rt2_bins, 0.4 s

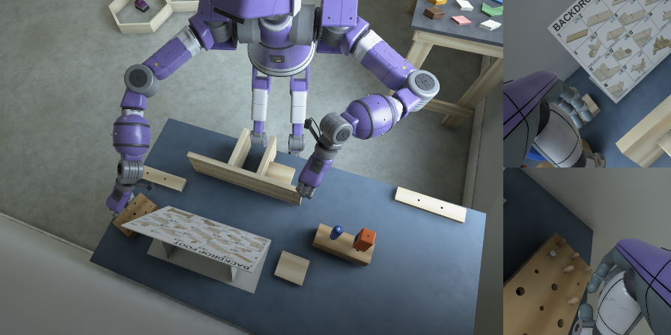R 615 -516 60, -13 -23 -97, 87 -49 0, 7, tips 18 31 106, 18 63 107, 6 43 74, -10 41 66. L 523 140 222, 0 0 -100, -91 42 0, 44, tips 15 -17 124, 21 -76 125, 4 -76 126, -13 -77 122. Base. Camera 912 88 1194, -40 -12 -91, -13 99 -8

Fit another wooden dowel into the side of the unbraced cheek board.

0 128 128 125 128 128 128 235 128 128 128 128 128 128 128 128 128 128 128 128 128 128 128 128 128 128 139 128 128 128 128 128 128 128 128 128 128 128 128 128 128 128
